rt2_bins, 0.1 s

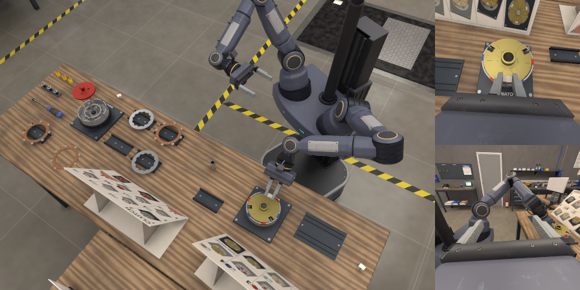R 344 -59 282, -31 95 -7, 94 32 9, 110. L 537 279 83, 62 27 -73, 41 -91 0, 20. Base. Camera 946 697 1329, -24 -49 -84, -84 53 -7

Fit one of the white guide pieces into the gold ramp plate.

0 128 128 128 128 128 128 0 127 127 128 128 127 128 222 128 128 128
